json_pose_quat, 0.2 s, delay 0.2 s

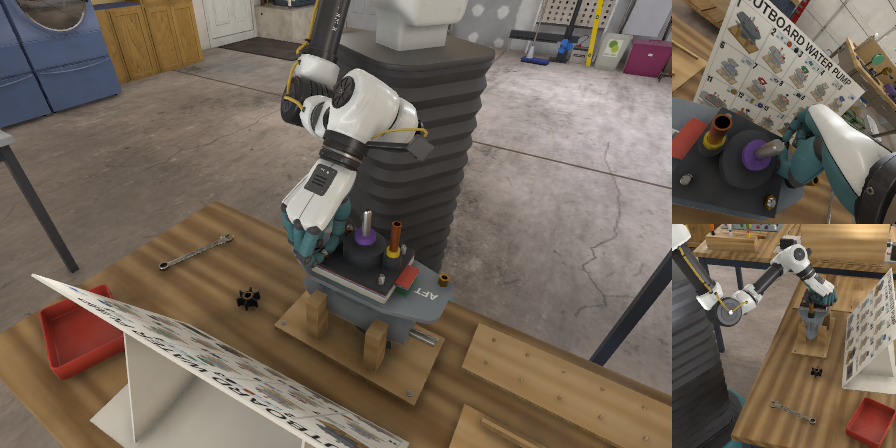R 429 -448 193, 0 0 -100, 44 -90 0, 3, tips 17 33 107, 18 59 108, 6 43 74, -10 40 66, -21 39 60. Base. Camera 797 -609 562, -71 35 -61, 44 90 1
{"arm": {"position": [0.429, -0.448, 0.193], "rotation": [0.000, 0.974, 0.227, 0.000], "gripper": 0.003, "thumb": [0.017, 0.033, 0.107], "index": [0.018, 0.059, 0.108], "middle": [0.006, 0.043, 0.074], "ring": [-0.010, 0.040, 0.066], "little": [-0.021, 0.039, 0.060]}, "base": [0.000, 0.000, 0.000]}

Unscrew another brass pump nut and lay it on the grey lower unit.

{"arm": {"position": [0.429, -0.450, 0.192], "rotation": [0.000, 0.848, 0.530, -0.001], "gripper": 0.000, "thumb": [0.019, 0.049, 0.098], "index": [0.021, 0.044, 0.100], "middle": [0.007, 0.043, 0.069], "ring": [-0.010, 0.040, 0.062], "little": [-0.020, 0.039, 0.056]}}
